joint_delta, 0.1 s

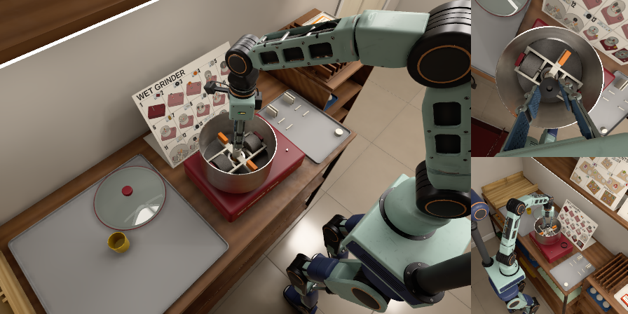R joints -28 26 -10 96 5 59 -31, 503 173 253, 0 1 -100, 73 -69 0, 42. Torso joints 398. Base. Camera 158 552 926, 37 -40 -84, -69 -72 4

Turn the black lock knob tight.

R459507447496525507755488 B500500500
